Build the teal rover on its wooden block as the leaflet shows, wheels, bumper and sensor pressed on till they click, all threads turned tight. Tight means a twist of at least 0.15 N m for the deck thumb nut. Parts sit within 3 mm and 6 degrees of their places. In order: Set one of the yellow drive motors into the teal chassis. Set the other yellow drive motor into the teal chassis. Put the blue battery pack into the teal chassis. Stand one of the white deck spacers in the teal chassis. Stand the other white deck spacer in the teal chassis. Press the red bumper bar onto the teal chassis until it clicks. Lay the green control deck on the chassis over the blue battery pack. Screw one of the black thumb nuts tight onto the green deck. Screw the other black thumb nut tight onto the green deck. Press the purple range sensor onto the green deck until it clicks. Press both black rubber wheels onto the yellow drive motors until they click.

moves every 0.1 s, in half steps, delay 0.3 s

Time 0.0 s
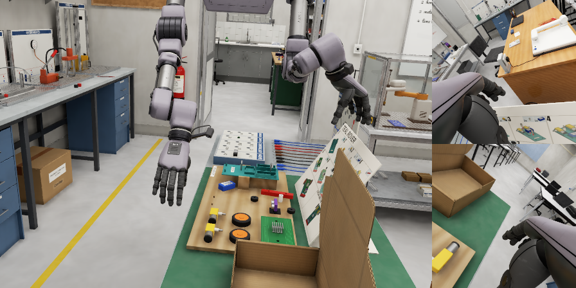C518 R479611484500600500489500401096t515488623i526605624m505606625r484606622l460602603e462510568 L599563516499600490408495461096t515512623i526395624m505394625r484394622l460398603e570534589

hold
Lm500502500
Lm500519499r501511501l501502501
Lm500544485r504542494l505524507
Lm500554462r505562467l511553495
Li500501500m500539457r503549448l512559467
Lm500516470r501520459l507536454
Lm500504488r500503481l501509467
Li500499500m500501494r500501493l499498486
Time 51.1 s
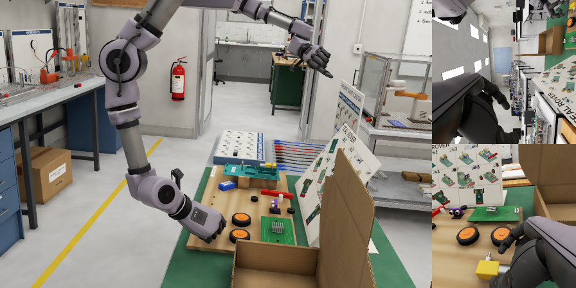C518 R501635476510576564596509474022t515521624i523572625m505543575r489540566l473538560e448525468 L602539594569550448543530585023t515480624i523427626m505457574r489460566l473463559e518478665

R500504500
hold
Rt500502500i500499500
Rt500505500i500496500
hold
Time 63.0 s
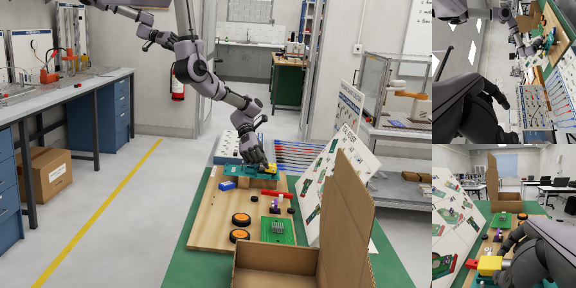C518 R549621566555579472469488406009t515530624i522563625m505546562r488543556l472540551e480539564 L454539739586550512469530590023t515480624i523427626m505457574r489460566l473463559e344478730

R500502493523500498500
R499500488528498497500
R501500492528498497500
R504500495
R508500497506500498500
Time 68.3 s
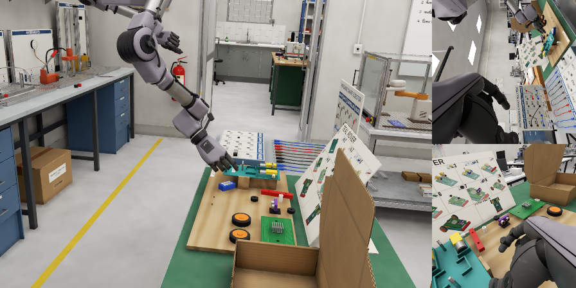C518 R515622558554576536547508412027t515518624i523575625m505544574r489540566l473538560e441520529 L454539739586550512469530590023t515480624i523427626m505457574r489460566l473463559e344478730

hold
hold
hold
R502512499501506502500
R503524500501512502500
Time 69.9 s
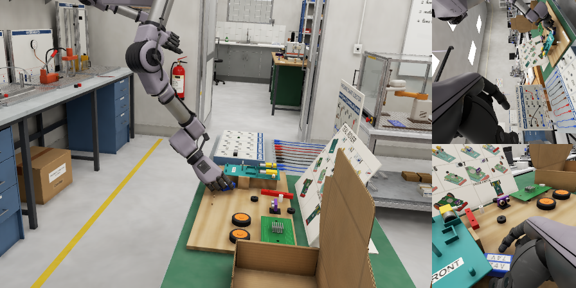C518 R514639560552577537550508414027t515518624i523575625m505544574r489540566l473538560e445529542 L454539739586550512469530590023t515480624i523427626m505457574r489460566l473463559e344478730

Rt500503500i500496500
Rt500503500i500496500
Rt500503500i500496500
Rt500503500i500496500
Rt500502500i500498500
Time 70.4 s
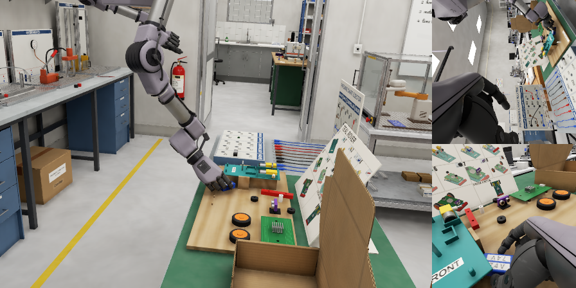C518 R514639560552577537550508414017t515524624i522568625m505544574r489540566l473538560e445529542 L454539739586550512469530590023t515480624i523427626m505457574r489460566l473463559e344478730

Rt500507499i499493498m500500498r500500498l500500498
Rt501512497i499488496m500500497r500500497
Rt501513497i499487496m500500497r500500497l500500497
Rt502515496i499486496m500500497r500500497
Rm500500497r500500497l500500498
Rm500500497r500500497l500500498
Rt502513497m500500497r500500497l500500498
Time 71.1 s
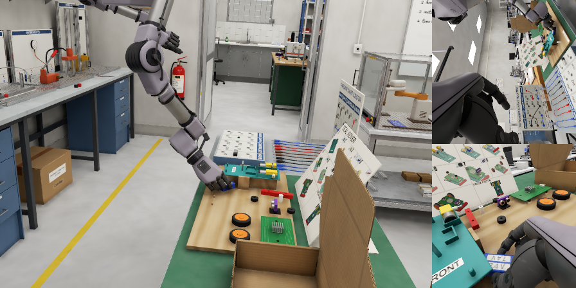C518 R514639560552577537550508414013t515526624i522566625m505544571r489540564l473538557e445529542 L454539739586550512469530590023t515480624i523427626m505457574r489460566l473463559e344478730

hold
R494498495m500500497r500501497l500501498
R479492486
R472484476500506500500
R478478471500518500500m500501498r500501499l500501498
R494476472502528499500
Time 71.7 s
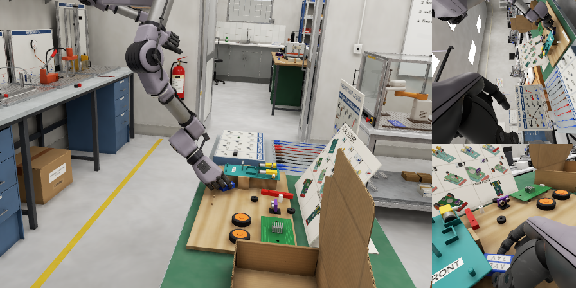C518 R513639559552577537550508414013t514527624i522566625m505544565r488541558l473538553e444528541 L454539739586550512469530590023t515480624i523427626m505457574r489460566l473463559e344478730

R506478478502532499500
R513482480500536500500t503514497r500501499l500501499
R517486482500536500500
R517488482502538499500
R514492482500538500500
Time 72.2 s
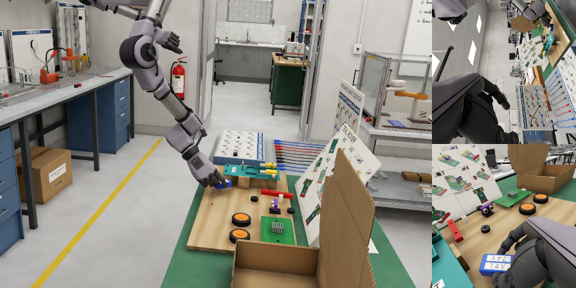C518 R510633552559577526531509405014t514527624i522565625m505545563r488542556l472540551e442526537 L454539739586550512470530590023t515480624i523427626m505457574r489460566l473463559e344478730

R515496484500536500500
R518500484500536500500
R517504480500538500500
R517508482500536500500
R515518486500528500500
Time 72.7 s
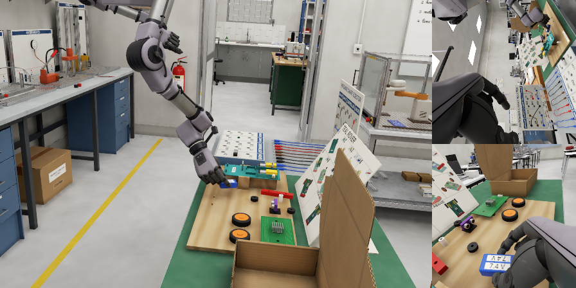C518 R514631546564576506498509400014t514527624i522566625m505545563r488543555l472540551e449528538 L454539739586550512469530590023t515480624i523427626m505457574r489460566l473463559e344478730

R508530491500518500500
R502534496
R500528500501502502500t504514496
R500518500
hold
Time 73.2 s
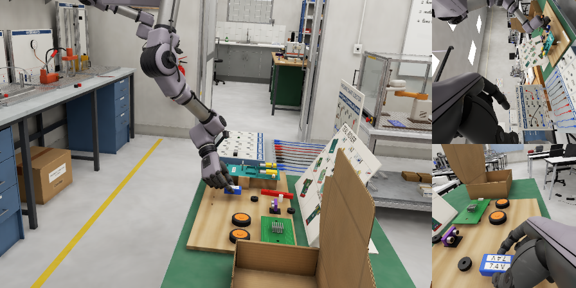C518 R518635542564576491475509404014t514527624i522565625m505545563r488543555l472540551e457532542 L454539739586550512469530590023t515480624i523427626m505457574r489460566l473463559e344478730

hold
hold
hold
Rt501507498i499493498
Rt500499500i500499500
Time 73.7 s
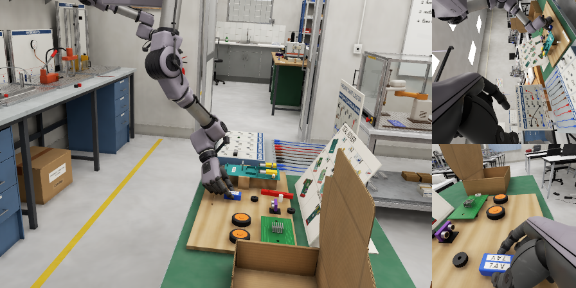C518 R518639542564577490474510404016t515525624i522566626m505545563r488543555l472540551e459533545 L454539739586550512469530590023t515480624i523427626m505457574r489460566l473463559e344478730

Ri500501500
hold
Rt501500500i500501500
Rt500499500i500501500
Rt500495500i500505500m500500501r500500501
Rt500492500i501507500m500499505r500498505l500499504
Rt500494500m500500506r500499505
Rt500498500m500500506r500499505l500499504
Rm500500506r500499505l500499504
Rm500499505r500499505l500499504
Rl500499503
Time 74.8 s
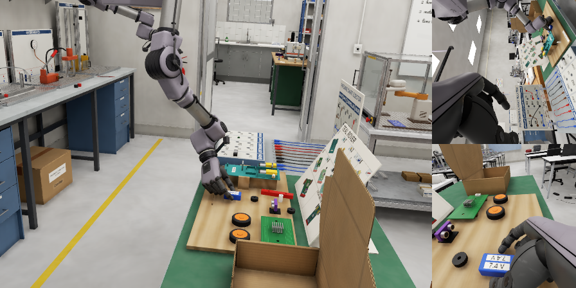C518 R518639542564577490474510404027t515518624i523574626m505544568r488541560l472539554e459533545 L454539739586550512469530590023t515480624i523427626m505457574r489460566l473463559e344478730

Rl500499502
hold
hold
R493482500
R487464502t500498500i500502500
R487462500495490504500t500495500i500505500
